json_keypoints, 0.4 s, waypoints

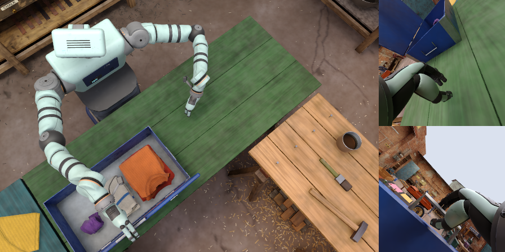R 825 -258 480, 71 1 -70, 70 1 71, 32, tips 13 17 104, 18 62 105, 4 62 105. L 492 250 72, 0 0 -100, -51 86 0, 24, tips 13 -21 104, 18 -58 106, 3 -58 105. Base. Camera 897 -112 1470, -23 21 -95, 63 78 2
{"right": {"points": [739.9, -258.3, 564.6, 807.0, -257.8, 461.8, 843.5, -257.4, 498.7], "thumb": [12.7, 17.3, 104.2], "index": [17.6, 61.8, 105.3], "middle": [3.6, 61.8, 105.1]}, "left": {"points": [492.2, 249.3, 192.4, 481.1, 268.6, 72.4, 503.5, 230.5, 72.4], "thumb": [12.6, -21.1, 104.2], "index": [18.2, -57.7, 105.8], "middle": [3.5, -58.1, 105.0]}, "base": [0.0, 0.0, 0.000]}

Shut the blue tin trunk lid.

{"right": {"points": [739.7, -258.2, 564.5, 811.0, -257.7, 465.9, 839.3, -257.3, 494.6], "thumb": [12.6, 22.3, 104.2], "index": [17.6, 54.6, 105.3], "middle": [3.6, 54.5, 105.1]}, "left": {"points": [492.4, 249.4, 192.2, 481.3, 268.6, 72.2, 503.7, 230.7, 72.2], "thumb": [12.5, -20.9, 104.2], "index": [18.1, -57.6, 105.7], "middle": [3.5, -58.2, 105.3]}, "base": [0.1, 0.1, 0.000]}
